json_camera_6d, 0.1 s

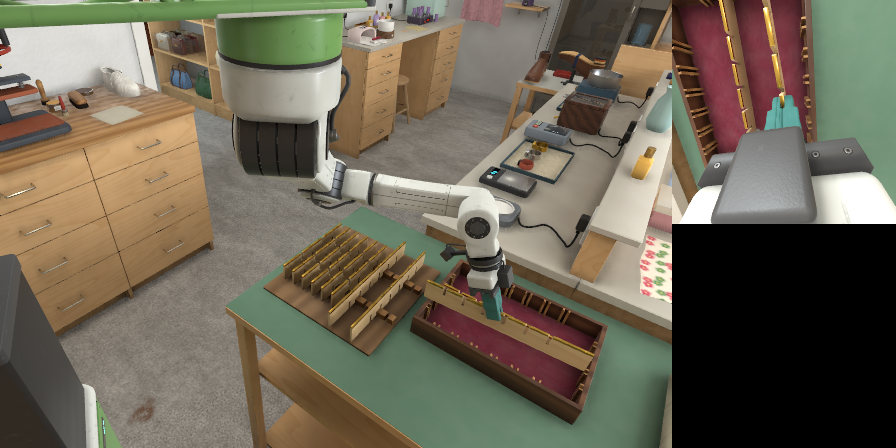R 337 188 898, 28 88 38, -56 48 -68, 4. Base. Camera 1616, 4 -81 -59
{"arm": {"position": [0.337, 0.188, 0.898], "rotation": [0.780, 0.019, -0.626, -0.557, 0.476, -0.680], "gripper": 0.004}, "base": [0.000, 0.000, 0.000]}

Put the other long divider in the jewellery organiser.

{"arm": {"position": [0.345, 0.200, 0.900], "rotation": [0.753, 0.042, -0.657, -0.599, 0.456, -0.658], "gripper": 0.000}, "base": [0.000, 0.000, 0.000]}
